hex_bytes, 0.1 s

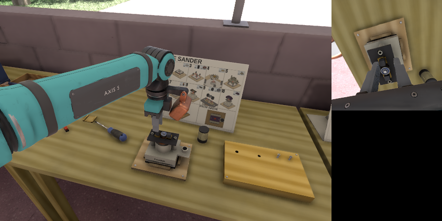R -23 441 502, 0 100 0, 28 0 96, 29. Camera 1434, 1 60 80, 100 -1 0

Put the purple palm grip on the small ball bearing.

95486B8018027FD87CBD7
